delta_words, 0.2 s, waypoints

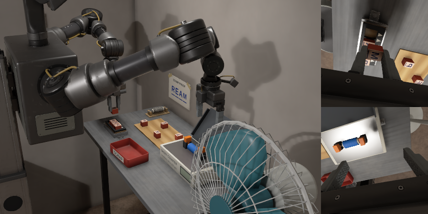R 170 571 1183, 0 100 0, 44 0 -90, 110. L -214 710 1592, 1 100 0, 87 0 50, 29. Camera 816, 0 40 91, 100 0 0

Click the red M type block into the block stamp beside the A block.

R away 1 tipaway 0 L left 17 down 15 away 7 cw 1 close 29
